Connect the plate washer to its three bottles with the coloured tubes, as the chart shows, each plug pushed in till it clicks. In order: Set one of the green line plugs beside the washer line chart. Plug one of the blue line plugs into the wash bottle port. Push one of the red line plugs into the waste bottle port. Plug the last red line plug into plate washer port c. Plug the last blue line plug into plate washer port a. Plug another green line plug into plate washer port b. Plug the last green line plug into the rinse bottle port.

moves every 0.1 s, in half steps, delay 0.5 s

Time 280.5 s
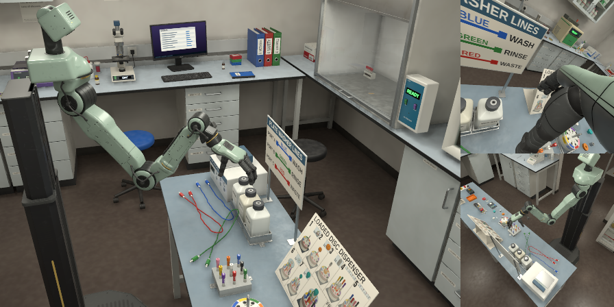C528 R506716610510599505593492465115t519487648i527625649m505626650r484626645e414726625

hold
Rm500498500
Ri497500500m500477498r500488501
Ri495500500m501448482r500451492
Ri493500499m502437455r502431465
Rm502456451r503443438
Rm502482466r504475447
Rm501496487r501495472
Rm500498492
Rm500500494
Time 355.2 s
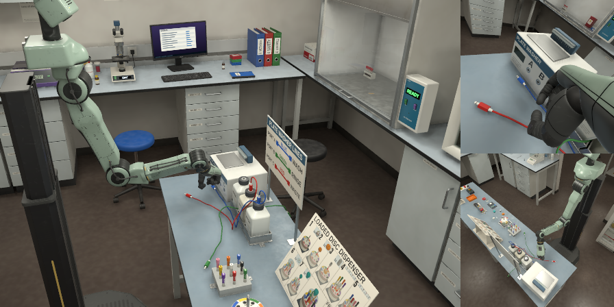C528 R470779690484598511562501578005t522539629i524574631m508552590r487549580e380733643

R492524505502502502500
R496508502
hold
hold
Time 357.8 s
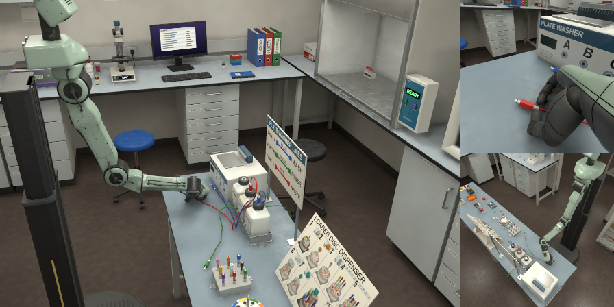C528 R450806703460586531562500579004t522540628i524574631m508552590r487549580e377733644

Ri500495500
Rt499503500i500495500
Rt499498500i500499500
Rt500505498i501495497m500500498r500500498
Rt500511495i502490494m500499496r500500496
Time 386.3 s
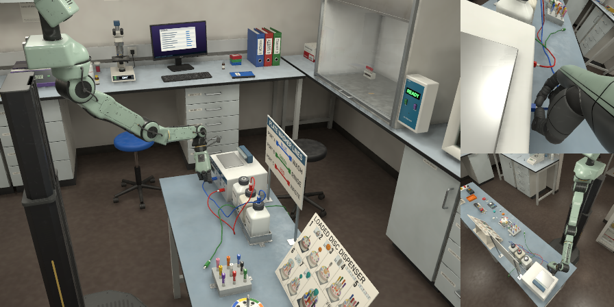C528 R473794728519597512500512401000t518548628i526566632m508554576r487552567e402704693

R491466455498508496500t500500499r500501502
R492470441498510494500i500499500
R496476417501514492500
R500482394501520488500
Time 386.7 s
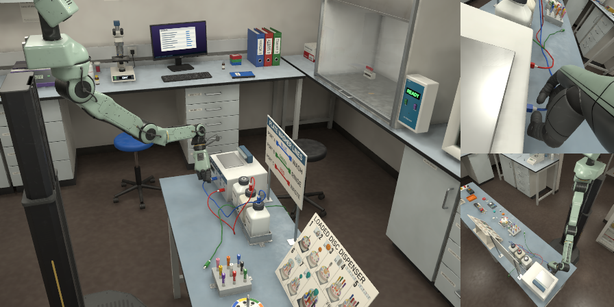C528 R472791728519597512501513401010t522536630i524577630m508551587r487547577e401706692

R501486380499524486500
R501486378499524486500
R503486380499524488500
R503486382499524488500
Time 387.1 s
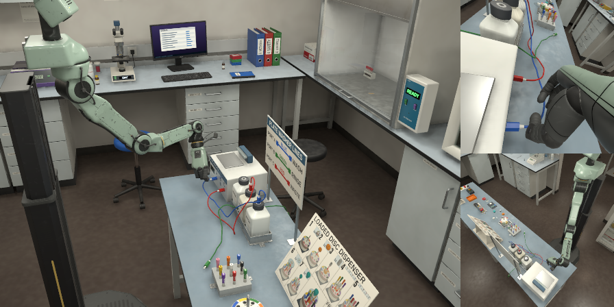C528 R470783717523597511495513401013t522534629i523579630m508553590r487548580e394716683

R502486384499524486500
R502486388497522486500
R501488400497520488500
R502492416499518490500
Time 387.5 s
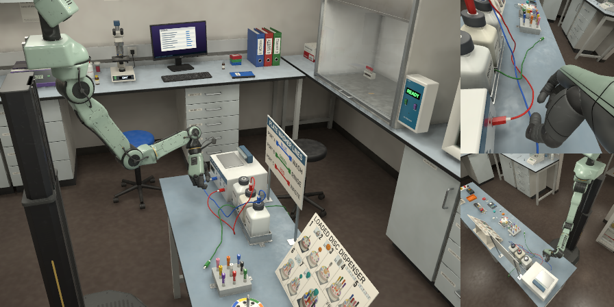C528 R471779692534594508480515403013t522534629i523578630m508553590r487549580e386726668

R503494434499514492500
R502494450498510494500
R500496472498506498500
hold
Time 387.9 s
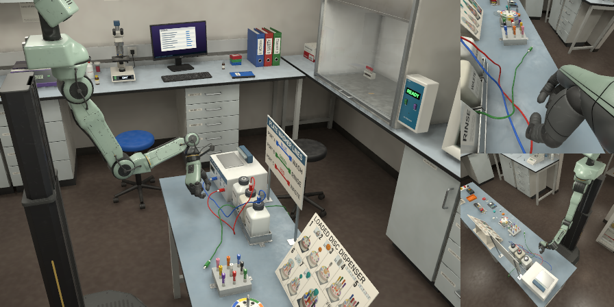C528 R472776670543590502467518407013t522534629i523578630m508553590r487549580e380731656

hold
hold
B503500500
B513500500
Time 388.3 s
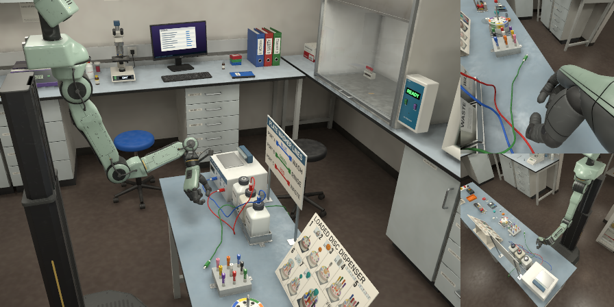C528 R472774653548588497459520411012t522534629i523578630m508553590r487549580e376733650

B525500500
B529500501
B523500501
hold
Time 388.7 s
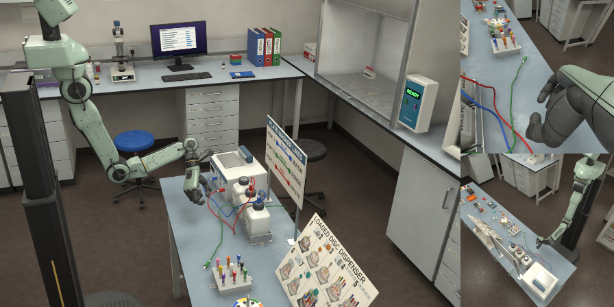C528 R472774653548588496458519411012t522534629i523578630m508553590r487549580e376733650

hold
hold
R494496498500500498500
hold
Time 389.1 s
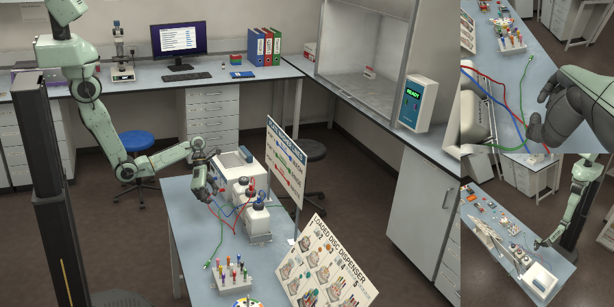C528 R482775656548588496458519411012t522534629i523578630m508553590r487549580e384733653

hold
hold
hold
R485498481502506498500
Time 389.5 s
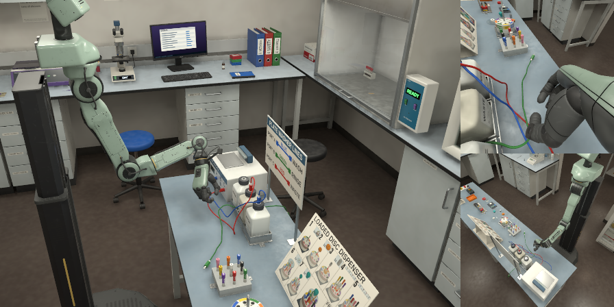C528 R482774656548588496458519411012t522534629i523578630m508553590r487549580e387733654

R481502462502512496500
R474504446504518494500
R467504431504522494500
R460504421505526492500
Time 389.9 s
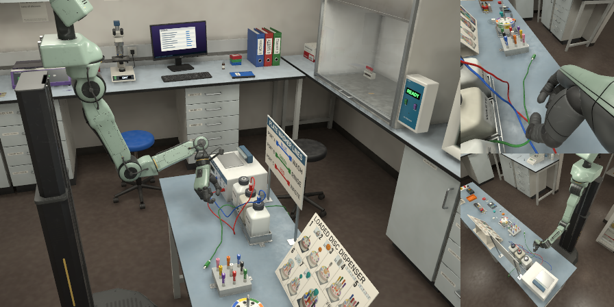C528 R483775657548588496458519411012t522534629i523578630m508553590r487549580e387733654

R458504421505526492500
R461504429504524494500
R468504439502520494500
R477504454502516496500
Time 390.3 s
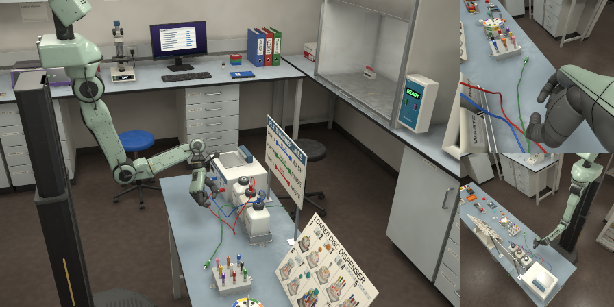C528 R479775650550586494452522415012t522534629i523578630m508553590r487549580e383734651

R482502467502512498500
R491500481
R496500494498502500500
hold
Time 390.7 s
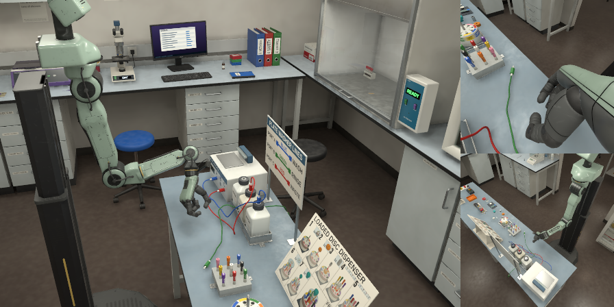C528 R469776631553584487437529428012t522534629i523578630m508553590r487549580e374736645

hold
B501500500
B509500500
B520500500
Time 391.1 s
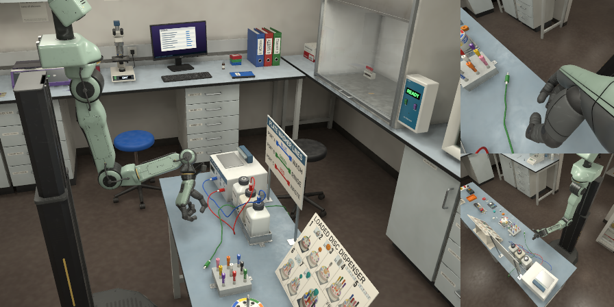C528 R466776625554583485433531433012t522534629i523578630m508553590r487549580e371737644

B526500500
B523500500
B512500500
hold
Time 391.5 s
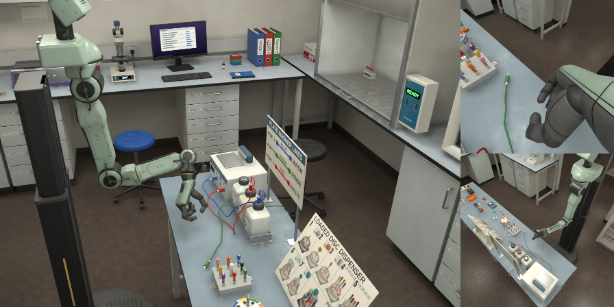C528 R466776625554583484433531433012t522534629i523578630m508553590r487549580e371737644

hold
hold
hold
hold
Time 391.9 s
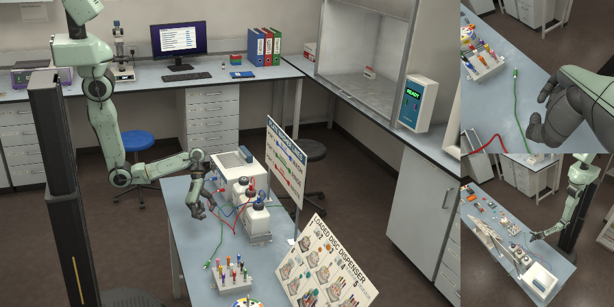C528 R477777628553583484432530433012t522534629i523578630m508553590r487549580e380737647

hold
hold
hold
R503498482502510506500
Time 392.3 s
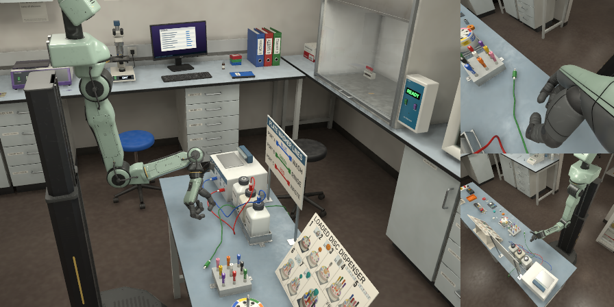C528 R475776627554583484433531433012t522534629i523578630m508553590r487549580e380737647

R513502463503522512500
R516510441503530510500
R512518425504534506500
R504528418506536506500
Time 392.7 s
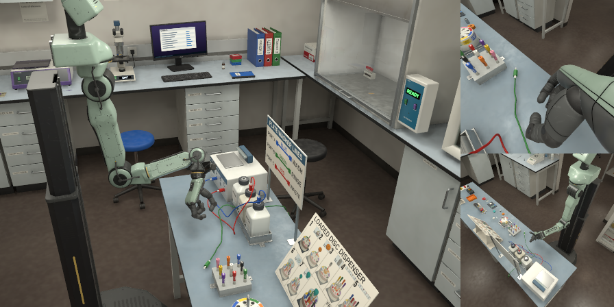C528 R476776628554583484433531433012t522534629i523578630m508553590r487549580e381737647

R500538416505540508500
R500546422507540513500
R499550434507536515500
R500546452507530519500
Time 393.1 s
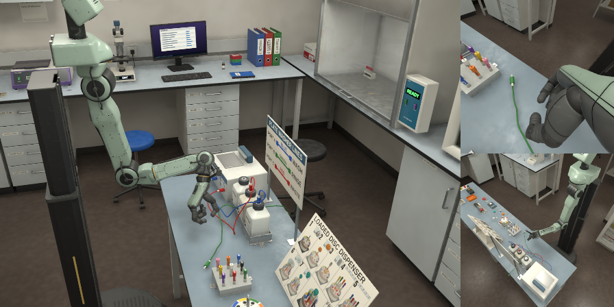C528 R477777620546586479422528444012t522534629i523578630m508553590r487549580e389736647

R501540464505522520500
R502532476505516520500
R503522486504512522500
R507516492505510520500
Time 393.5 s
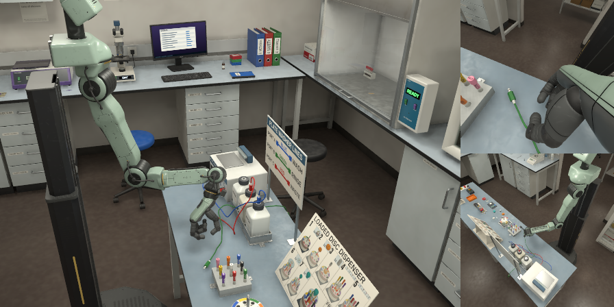C528 R477787600530591471406523473012t522534629i523578630m508553590r487549580e401733642

R504510496503508514500
hold
hold
hold
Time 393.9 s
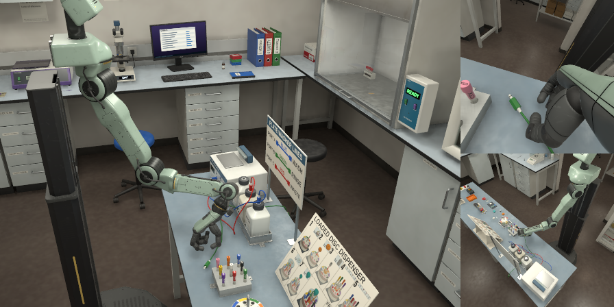C528 R476796592511595471401509490012t522534629i523578630m508553590r487549580e416726636

hold
hold
hold
R502500500
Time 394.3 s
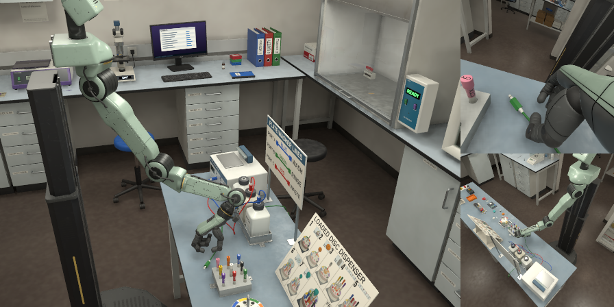C528 R477798591501596472400500494012t522534629i523578630m508553590r487549580e426720632

hold
hold
R500500500
hold
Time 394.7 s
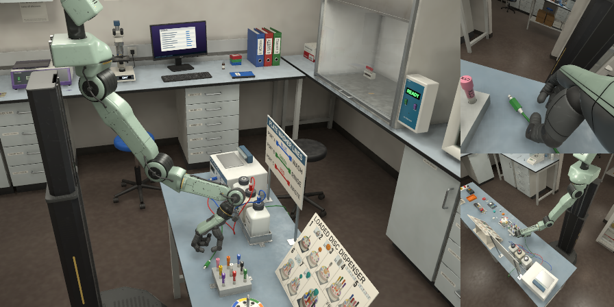C528 R476798592502596472400500494012t522534629i523578630m508553590r487549580e426720633

R500504496
R503510486500498500500
R504514478
R504518476500498500500
R504522476
